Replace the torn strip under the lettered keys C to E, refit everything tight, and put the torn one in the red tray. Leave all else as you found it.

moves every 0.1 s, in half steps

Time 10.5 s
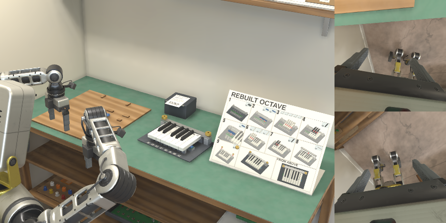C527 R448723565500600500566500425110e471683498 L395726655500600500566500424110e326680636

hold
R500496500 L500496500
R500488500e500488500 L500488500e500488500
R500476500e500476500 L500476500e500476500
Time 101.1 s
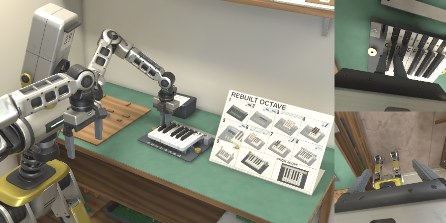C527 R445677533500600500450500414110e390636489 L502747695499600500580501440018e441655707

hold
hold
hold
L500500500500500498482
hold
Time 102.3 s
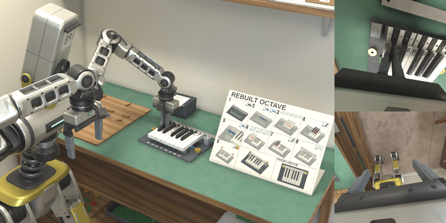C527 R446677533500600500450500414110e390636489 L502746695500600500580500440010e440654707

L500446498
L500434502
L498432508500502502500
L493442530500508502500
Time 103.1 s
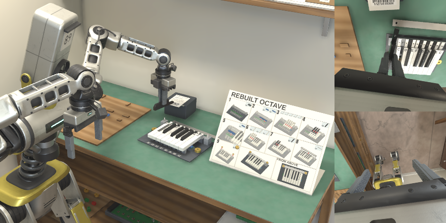C527 R445677533500600500450500414110e390636489 L497727713500600500569500427010e428651706

L468500619500534500500
L466502619502534500500
L468502619502534500500
L468500619502534500500
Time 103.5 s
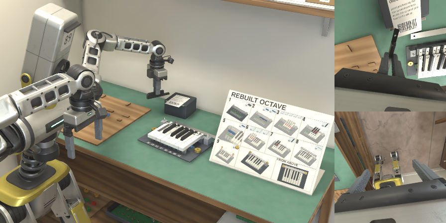C527 R445677533500600500450500414110e390636489 L490727739500600499548499412010e426658709

L468500619502534502500
L471502611502534502500
L475504599502530500500
L478510587502524500500
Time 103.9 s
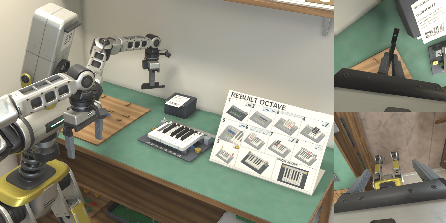C527 R445677533500600500450500414110e390636489 L483727763500600499525499403010e433666712

L483528565502518500500
L490548544502514500500
L497564524
L502572508
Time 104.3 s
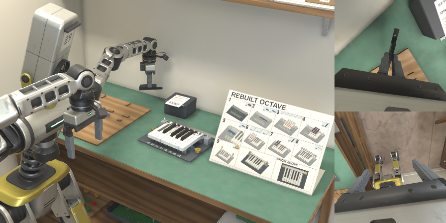C527 R445677533500600500450500414110e390636489 L480734773500600499515499401010e443677712

L502574500
L502568498
L500554500
L500540500
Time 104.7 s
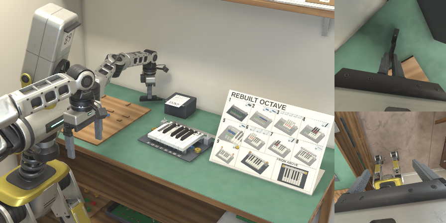C527 R445677533500600500450500414110e390636489 L480751773500600500515500401010e444685712

L502524500
L500512500
hold
hold
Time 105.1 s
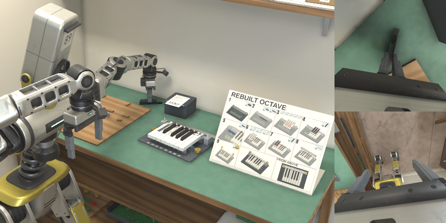C527 R445677533500600500450500414110e390636489 L480755774500600500515500401010e445687712

L500500500
hold
L500500500500500500510
L500500500500500500508
L500498500
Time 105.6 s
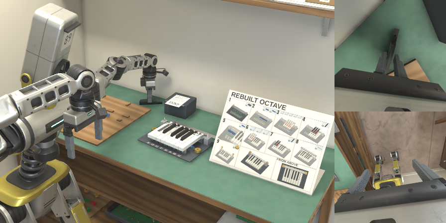C527 R445677533500600500450500414110e390636489 L480755774500600500515500401019e445687712

L500488500
L500472500
L500450500
L502438496
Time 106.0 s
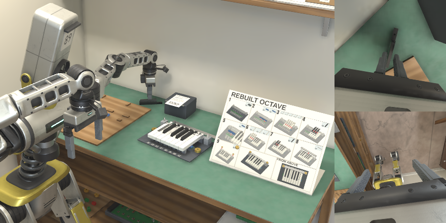C527 R445677533500600500450500414110e390636489 L480749774500600500515500401018e444683712

L505438484500496500500
L510446468500490500500e464446502
L519466441500484500500
L528484417500478500500
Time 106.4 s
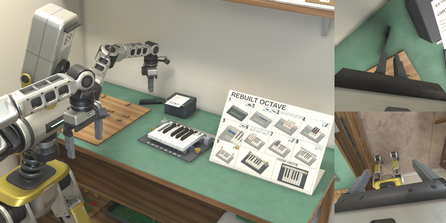C527 R445677533500600500450500414110e390636489 L483737766499600500522500402018e436672713

L533492401500474500500
L535498388500470500500
L540502382498468500500
L540502380498466498500
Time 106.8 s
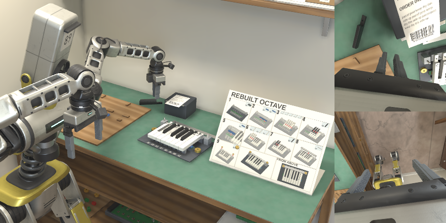C527 R445677533500600500450500414110e390636489 L491736743499600501543501410018e429663711

L540502380498466498500
L540500380498468500500
L540502382498468500500
L540502382498468500500
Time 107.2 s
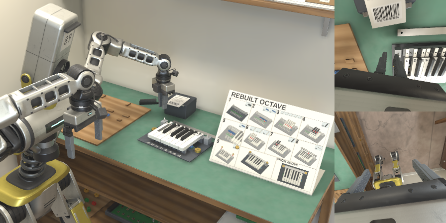C527 R445677533500600500450500414110e390636489 L499736716499600501564501423018e431658709

L538502384498468500500
L535502394500470500500
L528504419500476500500
L517504447498484498500
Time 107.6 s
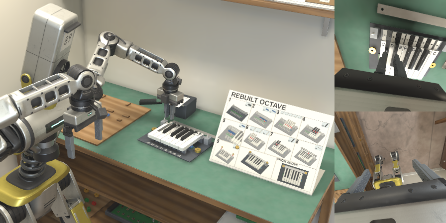C527 R446677533500600500450500414110e390636489 L506737694499600501579501438018e440658708

L507504474
L502500492
hold
hold
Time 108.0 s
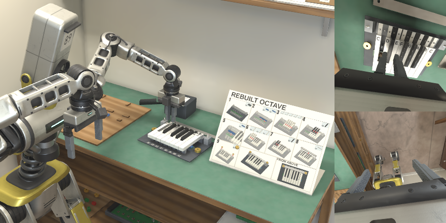C527 R445677533500600500450500414110e390636489 L507737690500600500580500441018e442659708

L500510502
L500520502
L500530500
L500534500
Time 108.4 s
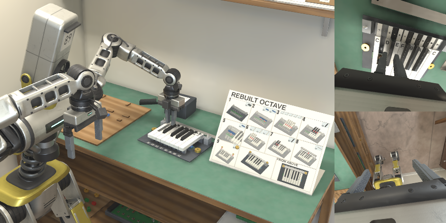C527 R445677533500600500450500414110e390636489 L507742691500600500580500440018e443660708

L500532502
L500526502
L500516500
L500508500
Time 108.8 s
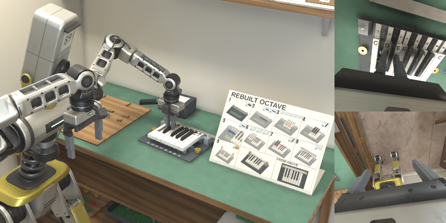C527 R445677533500600500450500414110e390636489 L507747691500600500580500440018e445661708

L500504500
hold
hold
hold
L502500500500500500482
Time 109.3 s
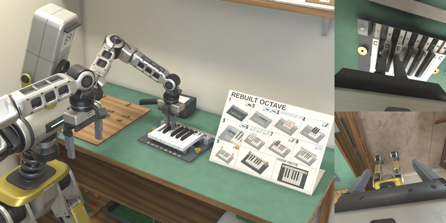C527 R445677533500600500450500414110e390636489 L507747691500600500580500440018e445661708

hold
L500500500
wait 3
L500494500
L500482500
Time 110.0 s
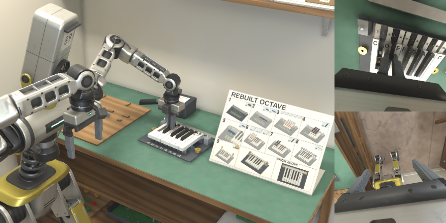C527 R445677533500600500450500414110e390636489 L507746691500600500580500440010e445661708

L502464500500502500500
L504448504500504502500
L515448517500516502500
L536462540500536500500
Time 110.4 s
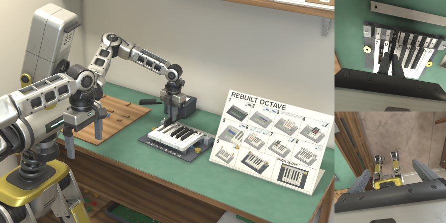C527 R445677533500600500450500414110e390636489 L509737692499600500577501436010e443659708

L557482561500558500500
L574498578500576500500
L582506586500584500500
L580510586502584498500
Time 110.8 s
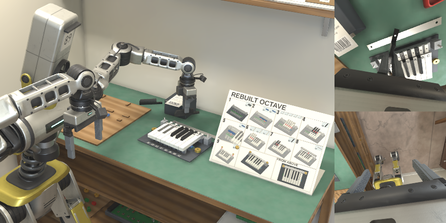C527 R445677533500600500450500414110e390636489 L526735711499600499527499404010e453668708

L571520575502574498500
L553534559502556500500
L534550538502536500500
L517564519502518498500
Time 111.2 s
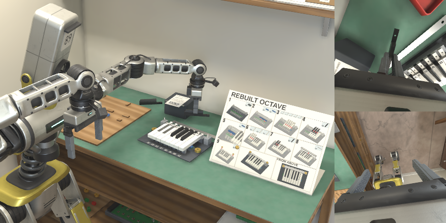C527 R446677533500600500450500414110e390636489 L536744721499600499490499400010e467681703

L506564506
L500554502
L500538500
L500522500
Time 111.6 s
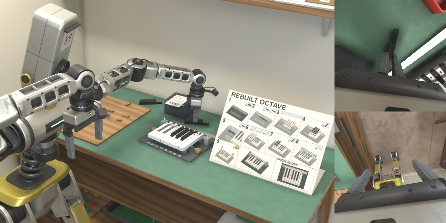C527 R445677533500600500450500414110e390636489 L536755722500600500489500401010e469684702

L500510500
hold
hold
L500502500500500500510
L500502500500500500508
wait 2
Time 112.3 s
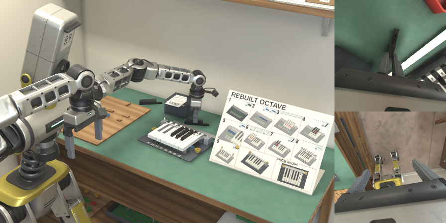C527 R445677533500600500450500414110e390636489 L536755722500600500489500401013e469684702

hold
hold
L500498500
L500490500
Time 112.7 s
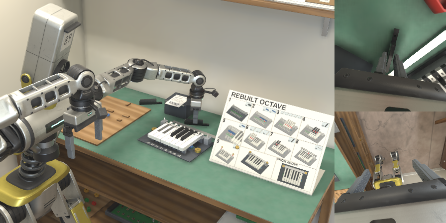C527 R445677533500600500450500414110e390636489 L536755722500600500489500401018e469684702

L500480500
L500462500
L500446500
L498436498
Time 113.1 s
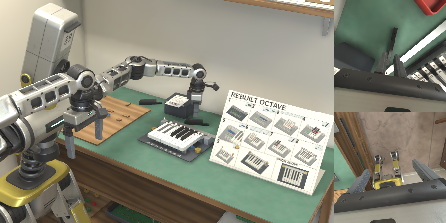C527 R445677533500600500450500414110e390636489 L536746722500600500489500401018e467682703

L496434496500496500500
L481444485500484500500
L459460472500470500500
L438478455500456500500e431446525
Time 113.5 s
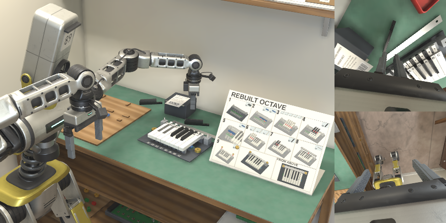C527 R445677533500600500450500414110e390636489 L530735717500600501505501400018e461675706

L421492440500442502500e421442520
L409500434498434502500
L405502431498432500500
L407502432498432500500
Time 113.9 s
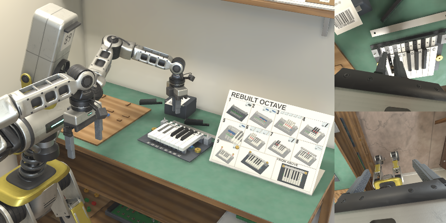C527 R445677533500600500450500414110e390636489 L511734703500600501552501414018e443662709

L411504434498436502500
L427512444498446502500
L444520457498458500500
L467522476498476500500
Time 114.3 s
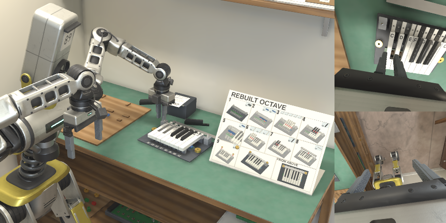C527 R445677533500600500450500414110e390636489 L496737692500600500579500439018e432654707

L486520491500490500500
L498514498
L500506498
hold
hold
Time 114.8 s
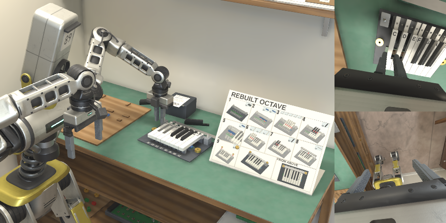C527 R445677533500600500450500414110e390636489 L495739692500600501581500441018e432653707

L500510500
L500520500
L500532500
L500540500
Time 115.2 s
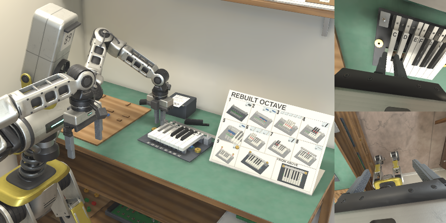C527 R445677533500600500450500414110e390636489 L495742692500600500580500441018e434654708

L500536500
L500526500
L500518500
L500510500
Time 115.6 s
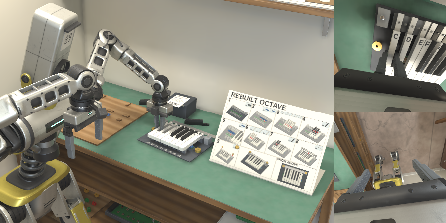C527 R445677533500600500450500414110e390636489 L495750691500600500580500441018e437656708

L500504500
hold
hold
L500500500498500500482
